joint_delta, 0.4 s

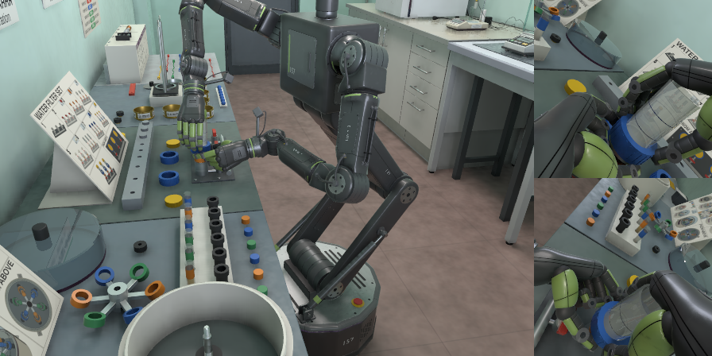R joints 121 24 -142 117 74 -10 36, 412 -38 890, 0 0 -100, 42 91 0, 50, tips 15 15 124, 21 81 125, 4 79 126, -12 73 121, -28 75 109. L joints 19 25 -76 117 -52 -68 161, 407 -36 859, 61 -76 -22, -78 -63 0, 28, tips 14 -19 124, 15 -79 125, 6 -45 62, -10 -43 56, -22 -42 51. Torso joints 390. Base. Camera 747 1131 1409, -38 -80 -47, -90 43 1

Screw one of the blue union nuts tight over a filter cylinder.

R348578708582225109932485t509550480i499469492m501481495r500500500l500500500 L499498501502501496498486t505482497i502519497m500501501r500500500l500500500 B500500500
